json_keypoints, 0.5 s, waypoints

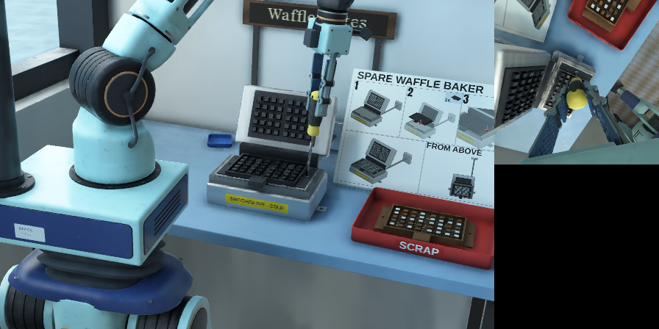R 524 -259 251, -5 7 -100, -81 -59 0, 31. Base. Camera -936 -456 713, 90 22 -39, 25 -97 4
{"arm": {"points": [530.6, -268.1, 370.6, 544.5, -244.2, 251.1, 503.5, -274.0, 251.2]}, "base": [0.0, 0.0, 0.000]}

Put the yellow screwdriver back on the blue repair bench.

{"arm": {"points": [528.7, -251.2, 403.1, 537.9, -225.9, 284.0, 504.2, -257.0, 283.6]}, "base": [0.0, 0.1, 0.000]}
